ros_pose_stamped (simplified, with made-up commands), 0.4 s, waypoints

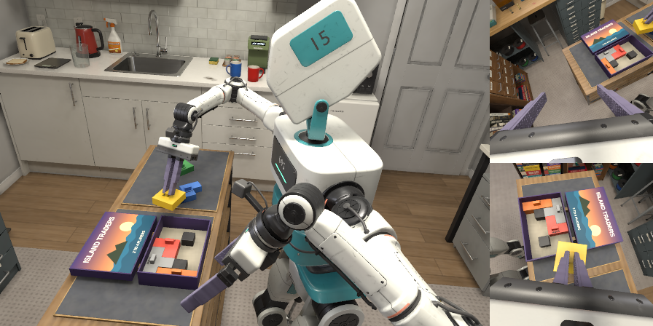R 452 -207 149, 26 34 -90, 80 -60 0, 11. L 386 314 301, 54 -24 -81, -55 -83 -13, 128. Base. Camera 441 796 854, -20 -83 -51, -98 20 5
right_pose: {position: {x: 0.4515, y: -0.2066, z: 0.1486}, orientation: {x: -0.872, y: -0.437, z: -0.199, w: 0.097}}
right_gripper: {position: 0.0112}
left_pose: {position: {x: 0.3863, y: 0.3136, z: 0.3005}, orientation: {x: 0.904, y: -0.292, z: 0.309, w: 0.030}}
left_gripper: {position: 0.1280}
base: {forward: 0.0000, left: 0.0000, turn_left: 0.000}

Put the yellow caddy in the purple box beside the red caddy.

right_pose: {position: {x: 0.4478, y: -0.1426, z: 0.1334}, orientation: {x: -0.787, y: -0.576, z: -0.180, w: 0.131}}
right_gripper: {position: 0.0002}
left_pose: {position: {x: 0.3863, y: 0.3135, z: 0.3010}, orientation: {x: 0.904, y: -0.292, z: 0.310, w: 0.030}}
